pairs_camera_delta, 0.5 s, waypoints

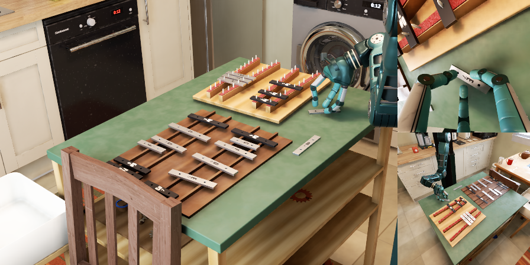R 386 -85 1720, -33 81 48, 94 32 10, 30, tips 0 -23 153, 20 12 153, -20 12 152. Base. Camera 802, -5 -87 -48

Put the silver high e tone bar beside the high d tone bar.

position x=+0 y=+4 z=+3 rotation rx=+0.1 ry=+0.7 rz=+0.3 grip=-9 thumb thumb_x=+0 thumb_y=+6 thumb_z=+0 index index_x=-5 index_y=-3 index_z=+0 middle middle_x=+4 middle_y=-2 middle_z=+0 | base forward=+0 left=+0 turn_left=+0.0
